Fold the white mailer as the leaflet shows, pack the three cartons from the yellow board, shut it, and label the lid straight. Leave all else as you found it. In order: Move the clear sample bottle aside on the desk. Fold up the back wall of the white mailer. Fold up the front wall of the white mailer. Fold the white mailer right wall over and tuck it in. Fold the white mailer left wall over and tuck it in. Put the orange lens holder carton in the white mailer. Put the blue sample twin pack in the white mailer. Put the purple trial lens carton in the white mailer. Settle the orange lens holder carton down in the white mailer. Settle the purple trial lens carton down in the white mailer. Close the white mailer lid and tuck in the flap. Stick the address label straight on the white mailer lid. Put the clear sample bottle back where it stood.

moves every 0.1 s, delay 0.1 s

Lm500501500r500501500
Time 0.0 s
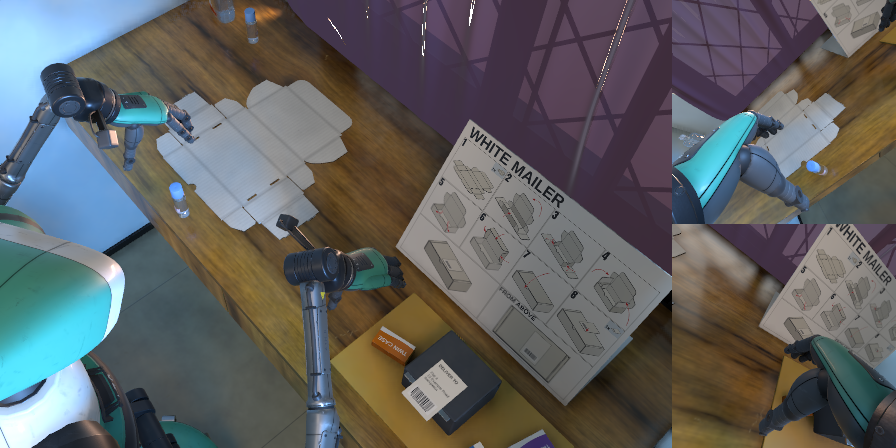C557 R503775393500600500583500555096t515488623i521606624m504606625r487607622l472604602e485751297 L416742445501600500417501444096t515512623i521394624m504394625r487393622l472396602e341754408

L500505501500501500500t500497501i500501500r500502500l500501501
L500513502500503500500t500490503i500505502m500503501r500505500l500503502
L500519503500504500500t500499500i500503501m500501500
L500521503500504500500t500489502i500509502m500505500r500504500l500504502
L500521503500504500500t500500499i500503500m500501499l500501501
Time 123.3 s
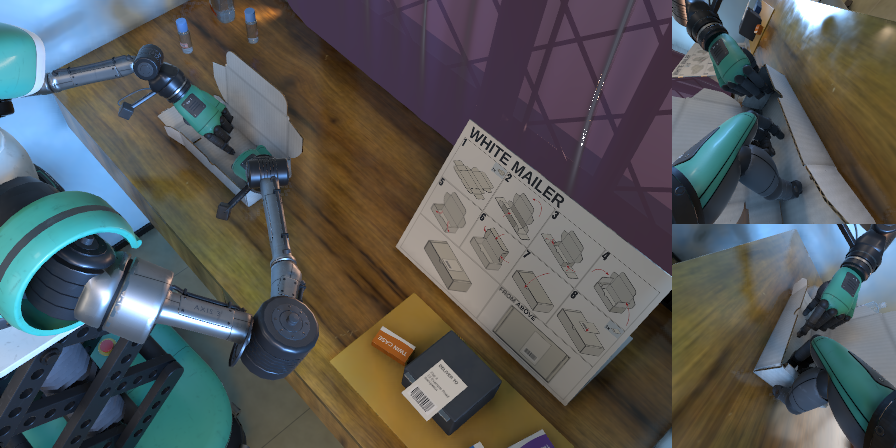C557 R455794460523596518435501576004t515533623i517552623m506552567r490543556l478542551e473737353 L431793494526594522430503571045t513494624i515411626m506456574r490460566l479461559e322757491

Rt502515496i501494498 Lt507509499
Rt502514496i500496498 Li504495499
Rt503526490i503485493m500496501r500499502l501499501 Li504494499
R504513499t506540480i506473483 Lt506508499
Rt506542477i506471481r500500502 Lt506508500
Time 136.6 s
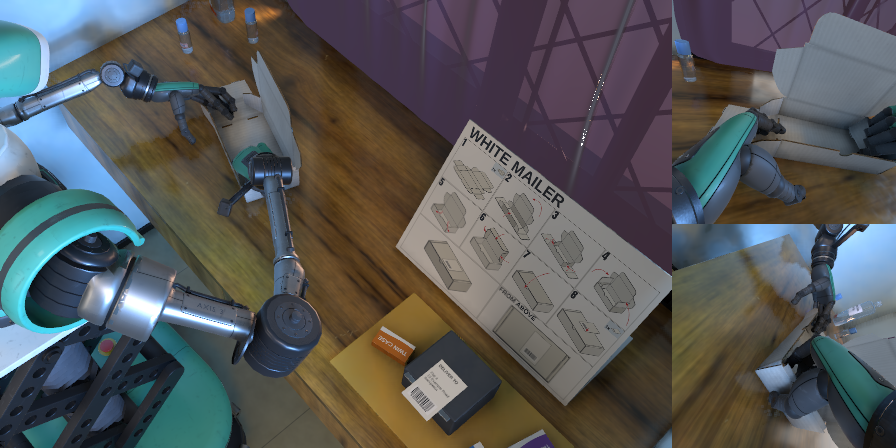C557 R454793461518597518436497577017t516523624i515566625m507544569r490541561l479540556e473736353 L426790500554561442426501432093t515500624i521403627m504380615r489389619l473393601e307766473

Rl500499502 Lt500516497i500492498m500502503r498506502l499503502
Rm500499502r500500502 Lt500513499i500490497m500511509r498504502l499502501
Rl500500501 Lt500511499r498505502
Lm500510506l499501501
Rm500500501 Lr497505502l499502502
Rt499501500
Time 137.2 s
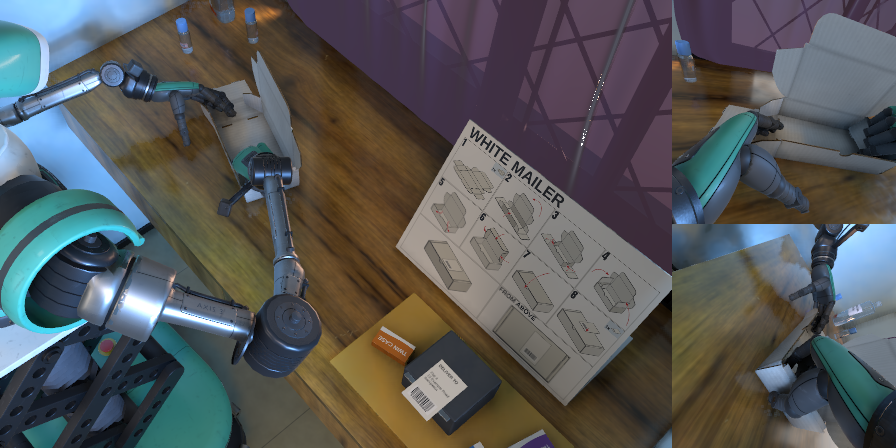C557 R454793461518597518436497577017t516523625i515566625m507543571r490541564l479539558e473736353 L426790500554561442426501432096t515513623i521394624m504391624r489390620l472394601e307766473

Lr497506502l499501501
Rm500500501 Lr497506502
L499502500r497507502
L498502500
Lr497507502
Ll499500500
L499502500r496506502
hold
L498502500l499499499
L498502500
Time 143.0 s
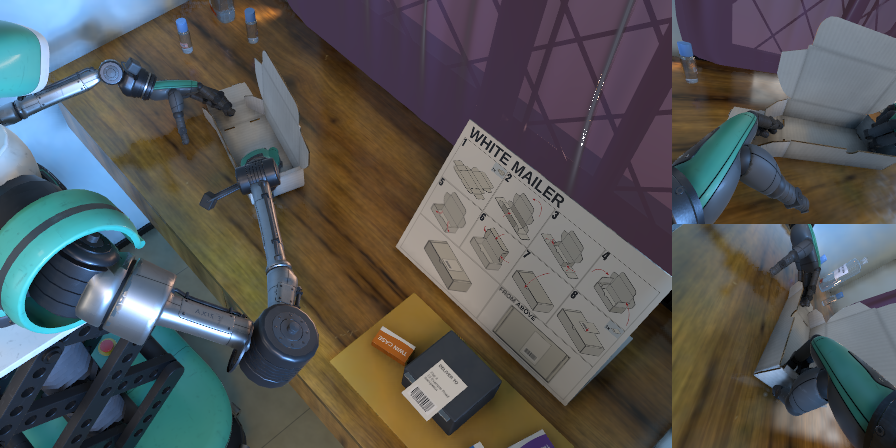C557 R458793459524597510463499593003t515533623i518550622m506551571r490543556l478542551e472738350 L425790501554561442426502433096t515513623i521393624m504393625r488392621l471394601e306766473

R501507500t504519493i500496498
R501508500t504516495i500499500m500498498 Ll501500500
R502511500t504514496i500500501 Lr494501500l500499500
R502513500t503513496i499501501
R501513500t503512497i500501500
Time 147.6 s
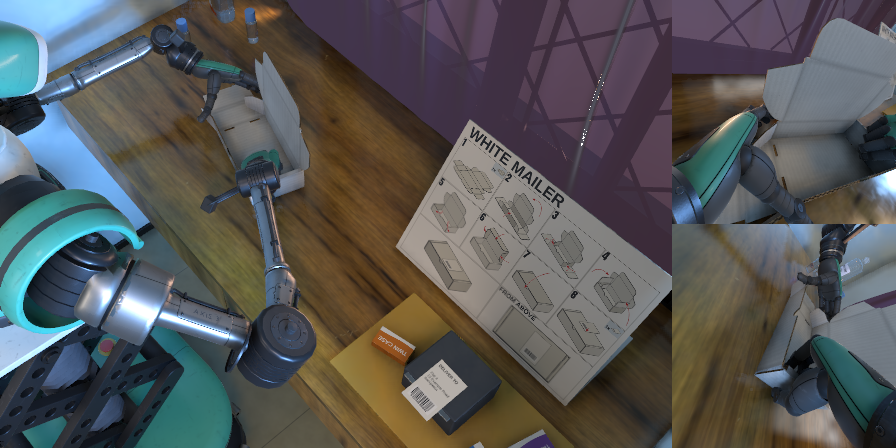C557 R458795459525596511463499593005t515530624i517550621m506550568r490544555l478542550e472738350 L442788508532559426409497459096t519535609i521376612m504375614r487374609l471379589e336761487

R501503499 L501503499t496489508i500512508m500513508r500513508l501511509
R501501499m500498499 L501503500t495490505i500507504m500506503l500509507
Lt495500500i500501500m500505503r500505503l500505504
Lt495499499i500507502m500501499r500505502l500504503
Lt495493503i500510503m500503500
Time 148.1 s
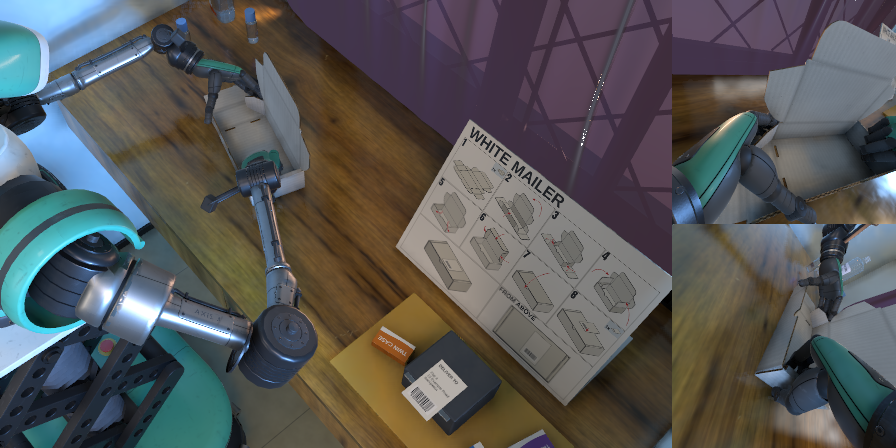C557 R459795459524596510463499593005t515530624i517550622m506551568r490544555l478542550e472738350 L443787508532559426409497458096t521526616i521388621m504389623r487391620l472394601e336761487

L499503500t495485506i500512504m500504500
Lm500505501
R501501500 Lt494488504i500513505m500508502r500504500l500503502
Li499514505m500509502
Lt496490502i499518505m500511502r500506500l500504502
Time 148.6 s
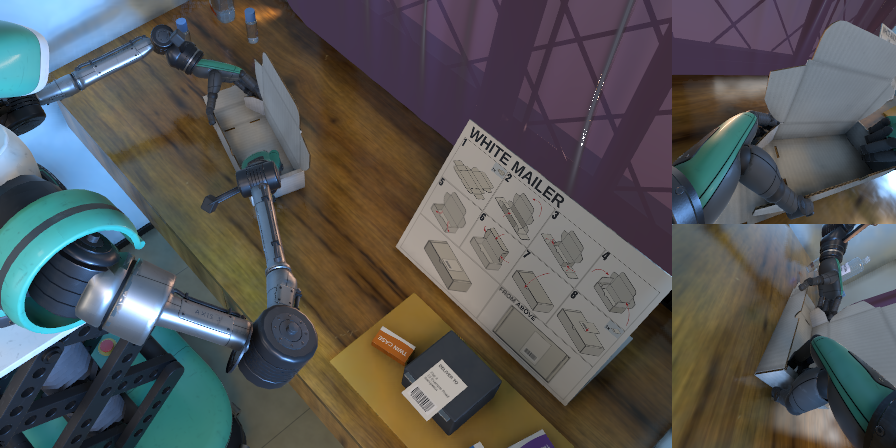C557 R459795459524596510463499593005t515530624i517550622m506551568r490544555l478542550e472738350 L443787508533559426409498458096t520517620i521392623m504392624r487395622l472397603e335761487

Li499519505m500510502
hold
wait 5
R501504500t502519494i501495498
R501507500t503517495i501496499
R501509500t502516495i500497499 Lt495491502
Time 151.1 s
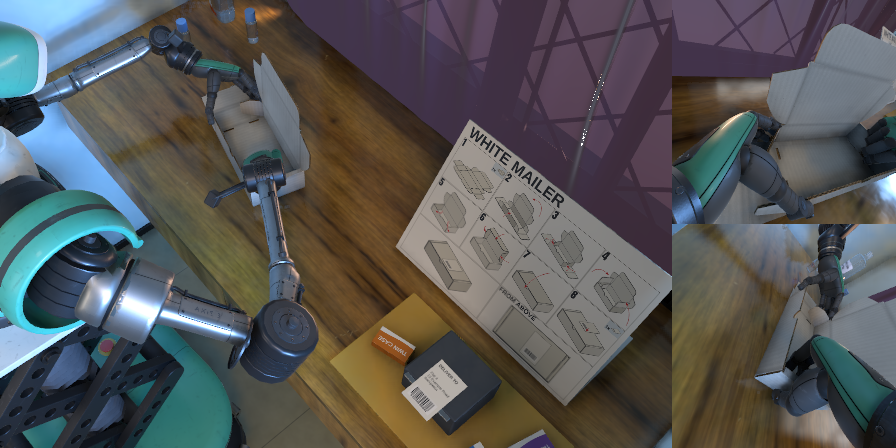C557 R458795459518598507463500593006t513528624i517549621m506548567r490543553l478542550e473737352 L442787508535559427410499456096t519519619i521393623m504396626r487401622l472401605e335762486

R502513498498500504500m500499499
Lt496492502
hold
Rt503512497i500502501m500498499 Lt496493501i500514504m500505501
R501514498499500505500t503515496i500499500
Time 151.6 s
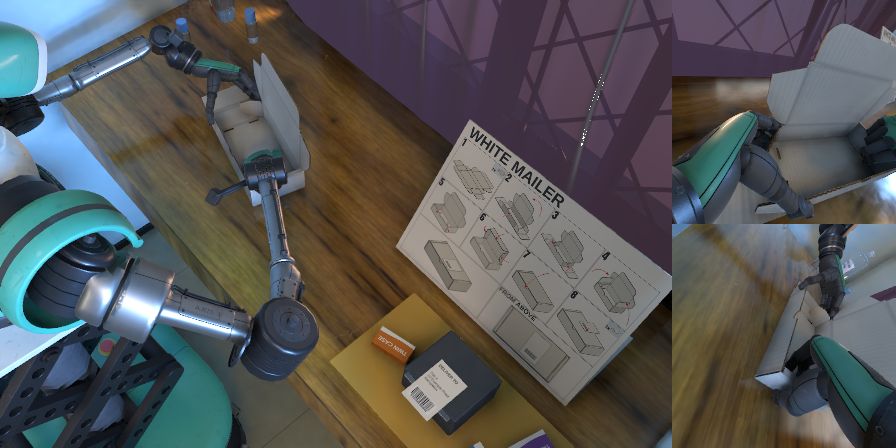C557 R458795459517598506463501593006t513528624i517550621m506548566r490543553l478542550e473737352 L442787509534559427410499457096t519519619i521393624m504396626r487401622l472401605e335761486

R501514498498500506500t503516496i500498500 Lt496494501
R500514497497500507500 Lt497492502i500515504
R500514497497500507500m500499498r499500503 Lt497491503i500516505m500506501
R500514497497500508500
R500514497497500508500
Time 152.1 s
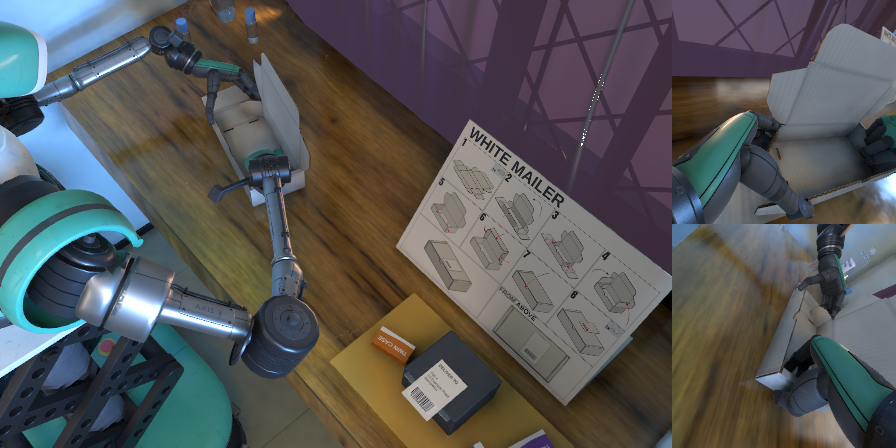C557 R458795459512599503463502593005t511527624i518548622m506547566r490543553l478542550e473737353 L442787508535559427410499456096t519519619i521394624m504396626r487401622l472401605e335762486

R500514496497501508500
R499514496497501508500
R499515496497500508500
R499515496498500508500 Lt496492501i499515504
Rm500499498
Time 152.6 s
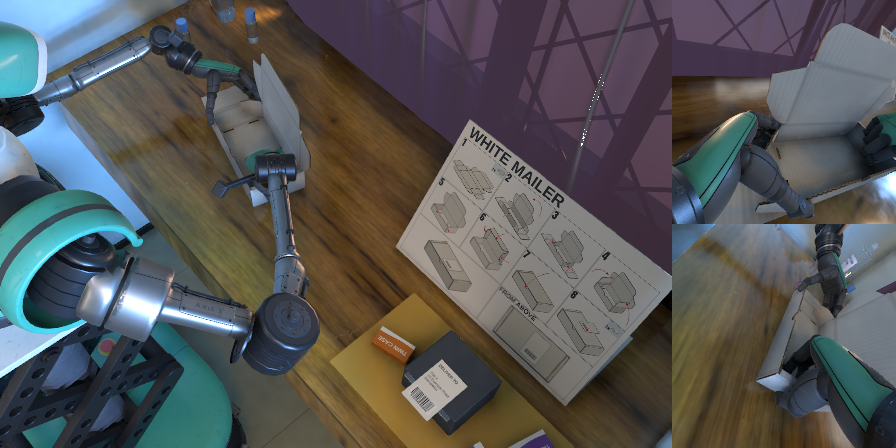C557 R457795458506600500463502593006t509527624i518548622m506547565r490543552l478542550e473737354 L442787508534559427410499457096t520519620i521393624m504396626r487401622l472401605e335761486

R499515497498501506500
Lt496492502i500516504
hold
hold
hold
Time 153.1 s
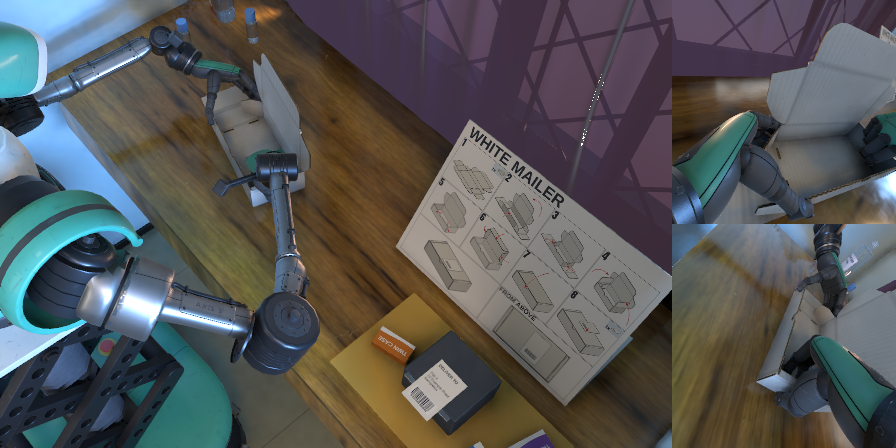C557 R457795458505600499463503593006t508527624i518548622m506547565r490543552l478542550e473737354 L442787508534559427410499457096t520519619i521394624m504396626r487401622l472401605e335762486

hold
R500516497
hold
R500517497
R500518497
R500519496
Rm500499498
R500519496
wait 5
Lt496491502i499517504m501507501
hold
hold
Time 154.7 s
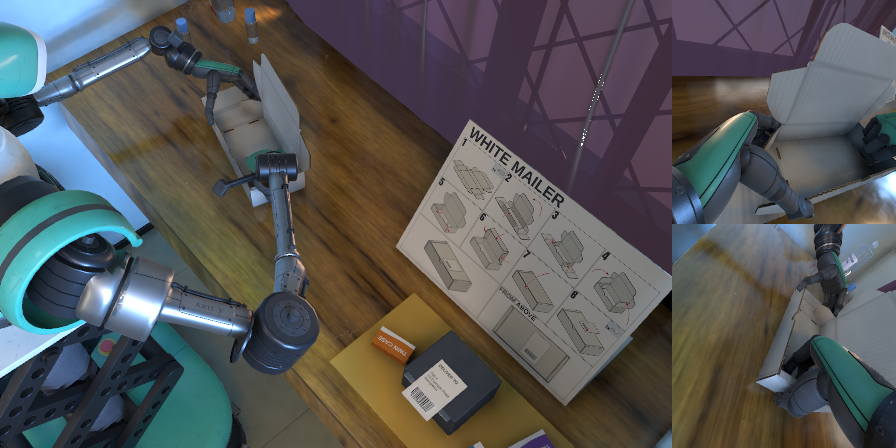C557 R457795459505600499463503593006t508526624i518548621m506546564r490543551l478542550e473737355 L442787508534559427410499457096t520519619i521394624m504396626r487401622l472401605e335762486

Rt509529491i502490495m500498500r500500505l501500501
Rt511542481i505478485
Rt512546477i506476482m500499499
Rt512548476i505476482
Ri505477483
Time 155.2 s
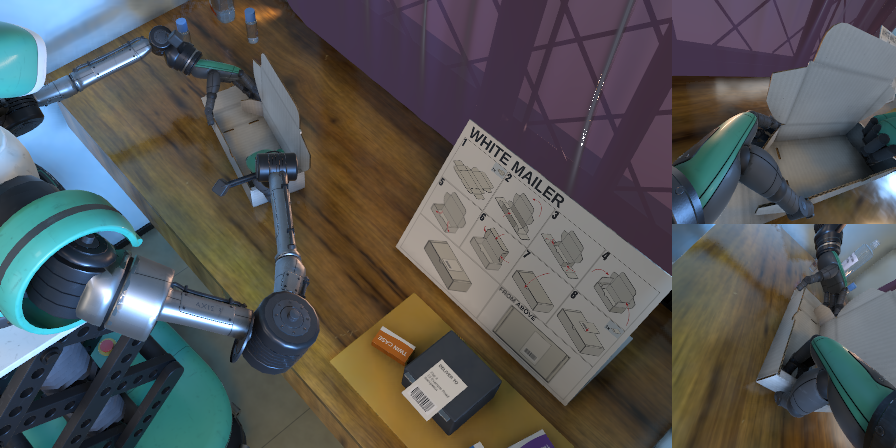C557 R457795459506600499463503593003t508527624i518544619m506546564r491542551l478541551e473737355 L442787508534559427410499457096t520519619i521394624m504396626r487401622l472401605e335762486

Rm500499498r499501504
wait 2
R499517496t511542482i504482488
R499515496t510535487i502488493l500501500
R499513496t509529491i501493497
R499511497t509526493i501496498
R499509497t508523494i500497499
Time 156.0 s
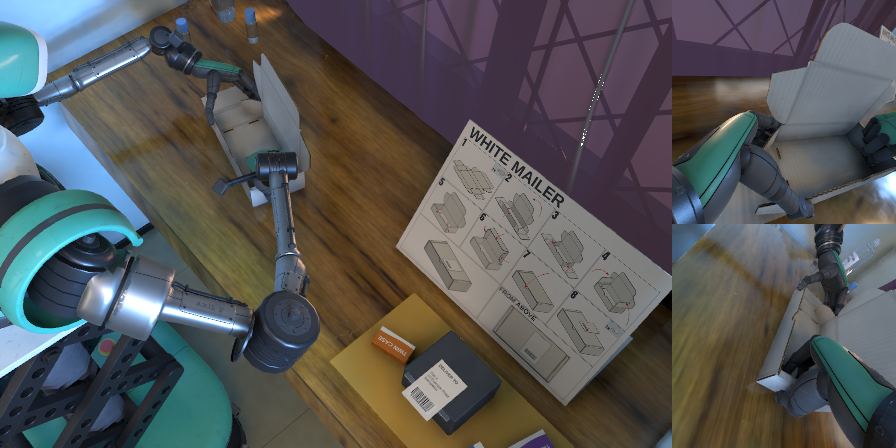C557 R457795458505600498463504593003t508527624i518545621m506546565r490543552l478542551e473737355 L442787508534559427410499457096t520519619i521394624m504396626r487401622l472401605e335762486

R499507497t508521495i500498500
R499505497t508520495i500499500
R500504497t508519496m500499498
R500504498501500504500t508518496i500499499
R500504498t508517496i500500499
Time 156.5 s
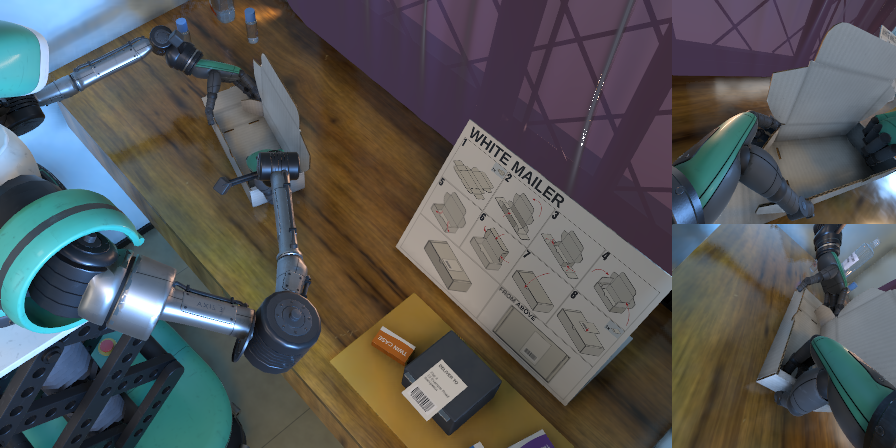C557 R457795458503600498463504593004t508527624i518547622m506547565r490543553l478542551e473737355 L442787508534559427410499457096t520519619i521394624m504396626r487401622l472401605e335762486

hold
hold
R501502497502500501500t506512498i500499500m500499499r500500501
R502500496503500499500t502504499m500500499
R503498497504500499500t500499500i499500500m500499500r500500499
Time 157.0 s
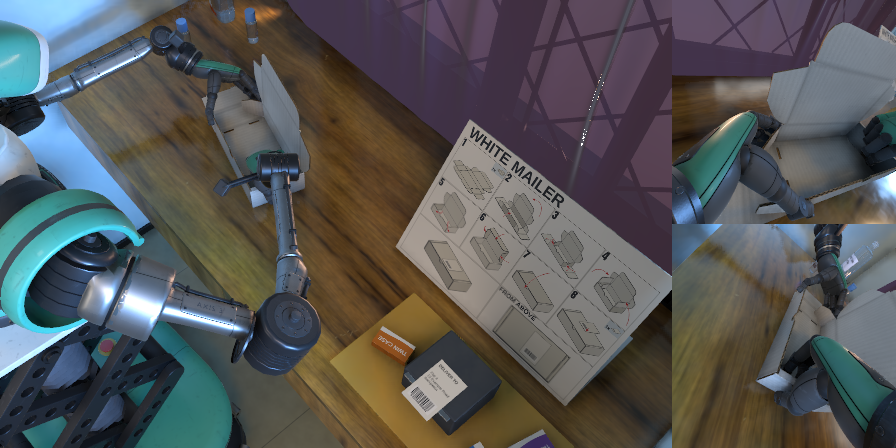C557 R457795458505600499462503593005t509527625i518548622m506547566r490543553l478542551e473737354 L443788508534559426409499458096t520519619i521395624m505396626r487401622l472401605e335762486

R503497497504500498500t499499500i500501500m500499500r500500499
R503496497504499497500t499498500i500502500m500499500
R503495497504499496500i500503500
R504495497504499496500t501496499i499508501m500498500r500499502l500499501
R504496496504500496500t504497500i498514503m500497503r500499504l500498503
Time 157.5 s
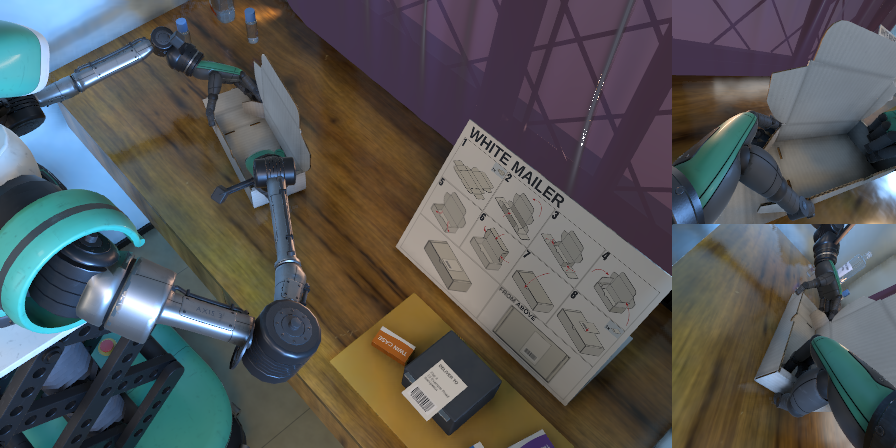C557 R458793457511599505461500592010t508524625i518550622m506548568r490543553l478542551e473736351 L443788507533559426409499458096t521519619i522395624m505397626r487401622l472401605e335762486

R503497497503500498500t505499500i498515503r500498507l501498505
Rt505501500i499512502m500496505r499500507l501499503
Rt503502500i499507501m500496504r500499507l501498503
Rt502502500m500496504r500499503l501499503
R501499499t501499500i499504500r500500502l501499504
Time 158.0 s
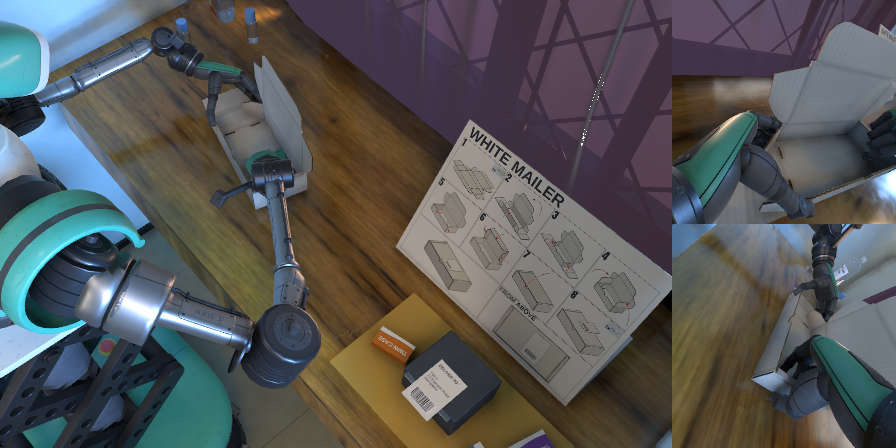C557 R459792456514599508461498592017t514523624i516568625m506543575r490541562l478539556e473735348 L443788507533559426409499458096t521519619i522395624m505397626r487401622l472401605e335762486

R500490500501500499500r500500502l500500502
R500479502501499498500i500503500l500500502
R502467500502498495500t500496500i500504500r500500502
R503463498502498493500t500497500r500500502
R503473498t500495500i499505500m500501499r500499501 Lt497491503i497516504
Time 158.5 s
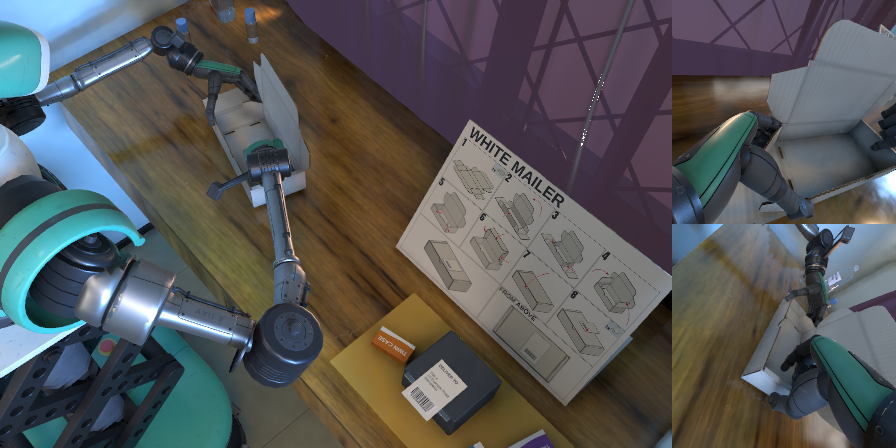C557 R460782456519598510460498592021t515521624i515573625m506541576r490541565l479539560e474733348 L443788508533559426409498458096t520519619i522395624m505397626r487401622l472401605e335762486

R501488500t501498500i500502500 L499502500
R500497502500499500500t500495500i500505500 L499502493500498500500
R499500503t500498500i500502500m500501499 L499503484500497500500t498491502i498514503m500504500
R500500503501500501500t500494500i500506500m500501499 L500503479500497501500t497493501i498512503m500502500
R500500502t500498500i500502500 L500503478500497501500t497495500i498510503m500501500
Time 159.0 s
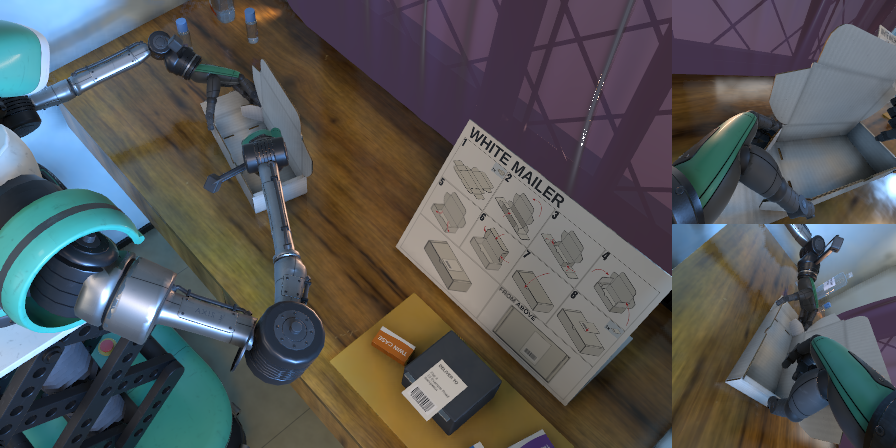C557 R460777457521597511458499591030t515516624i515578625m506543575r490540566l479539560e475730347 L443788504535559427410499456096t520520619i521396625m504399626r487401622l472401605e333763485

R500500502500500501500t500494500i500506500 L500503478499496501500t497496501i499509503m500499500
R499501502500499501500t500498500i500502500 L500503479499496500500t498495501
R500500502t500493500i500506500e501497502 L500502487t499489503i499512503m500502500
R500500502 L500502494t499488504i498512503m500503500
Ri500504500 Lt499486504i498514503m500505500r500502500l500502501
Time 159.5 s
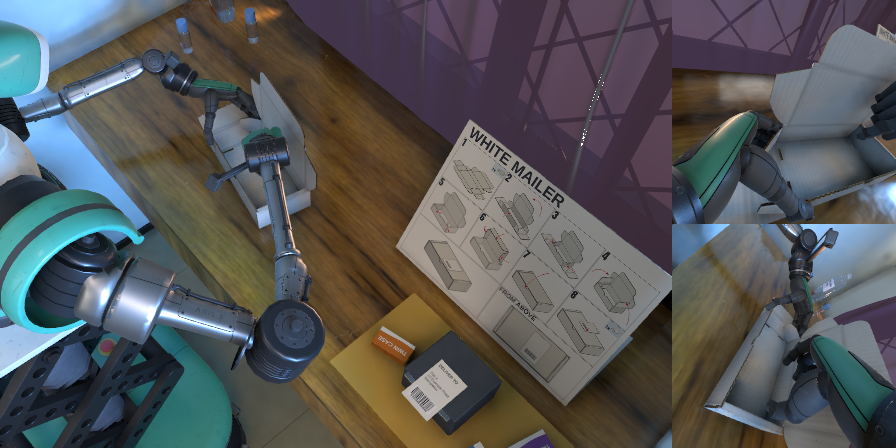C557 R460777458519597512458498591040t515509624i515585625m506543574r490540566l479539560e475730348 L443788495539559429413499451096t519520619i521396625m504398626r487401622l472401605e328766480

hold
Lt498489503i499513503m500503500
L500502500500500501500t498493502i499512503m500502500
Lt497495501i499510503m500501500
Lt497497500i499508502
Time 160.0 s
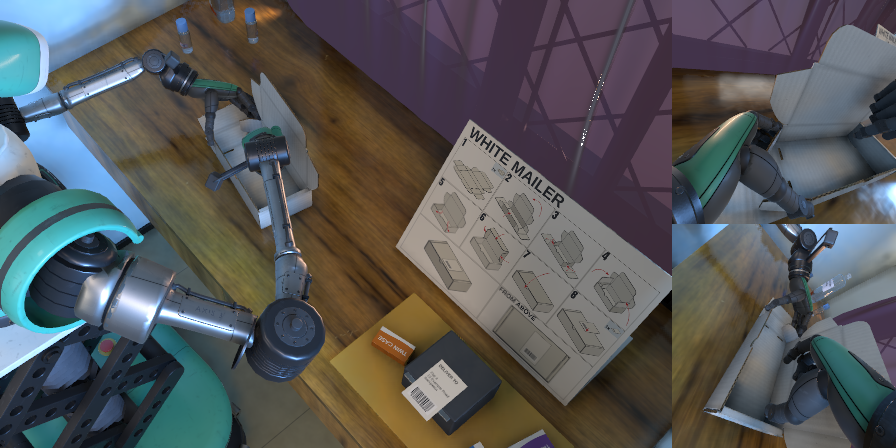C557 R460777458519597512458497591044t515506624i515587625m506543574r490540566l479539560e475730348 L443787495539559429413499451096t519520619i520396625m504400626r488403622l472403606e328766480

Lt497498500i499506502m500499500
R500499499 Li499505501
R499498499 Lt498493502i499506501
R499498499 Lt499489504i499508502m500502500
Lt499487504i499509502m500503500
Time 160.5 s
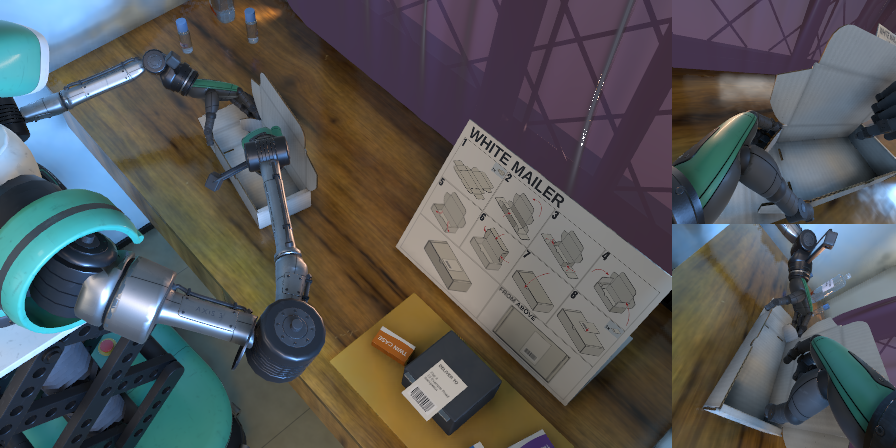C557 R460776458519597512458497591044t515506624i515587625m506543574r490540566l479539560e475730348 L443788495539559429413499451096t519521618i520397625m504399626r488403622l472403606e328766480

L499502499i499510503
Lt499491502i499509502
Lt498495501i499508502m500501500
Lt497498500i499508502m500501500
Lt497497501
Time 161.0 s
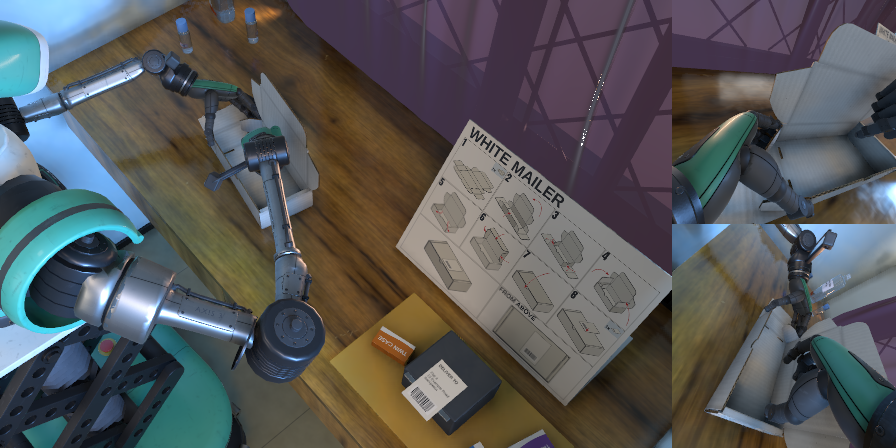C557 R460776458519597512458497591044t515506624i515587625m506543574r490540566l479539560e475730348 L443788495539559429413499451096t520519619i521395624m504399625r488403622l472403606e328766480

Lt498492503i499511503m500503501
Lt498489503i499511503m500504501
Lt498490503
Lt498494501i499510502
R500510500 Lt498496501i499509503m500503501
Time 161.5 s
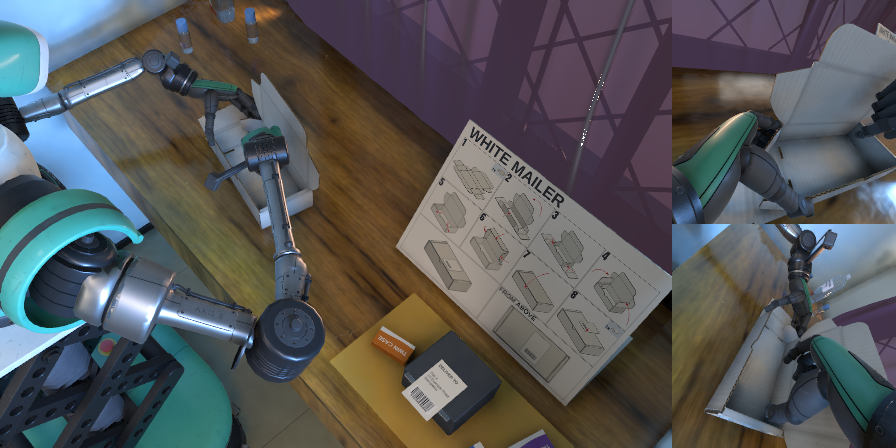C557 R460776458519597512458497591044t515506624i515587625m506543574r490540566l479539560e475730348 L443788495539559429413499451096t520518620i521395624m504399626r488403622l472403606e328766480

R498527499500501500500 Li499508502
R497538499 Lt497494501i499509502
R498537499500502500500 Lt498493502i499510503
R499529500 Lt499497501i499505501m500502500
R500522499 Lt500501500i500500501m500501500
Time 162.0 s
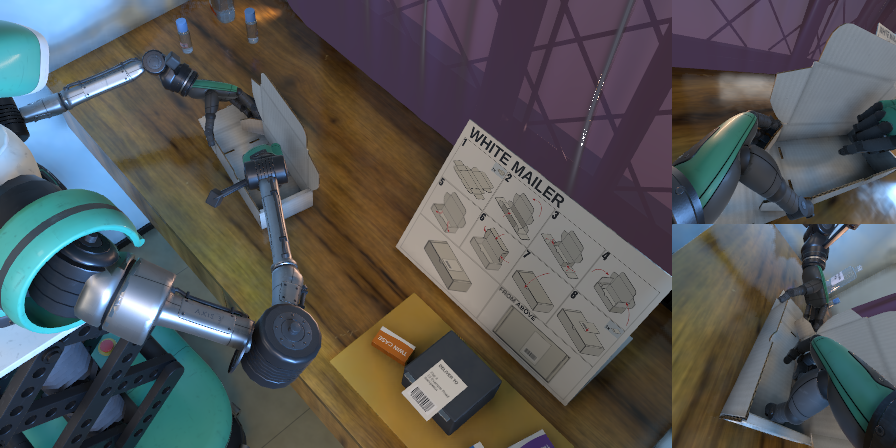C557 R459790458519597511460498592043t515507625i515587625m506543574r490540566l479539560e474734348 L443788495539559429413499451096t520519620i521395624m504399626r488403622l472403606e328766480

R500516499 Li500499499m500499500r500499500l500499500
R500514499 L499500500t500501499i500497498m500498500r500498500
R500513499t501499500 Lt499502498m500497500r500497500l500498499
Lt497502499i500497499m500497500r500496500l500497499
L502500501t498507495i500489493m500486492r500487497l500493496
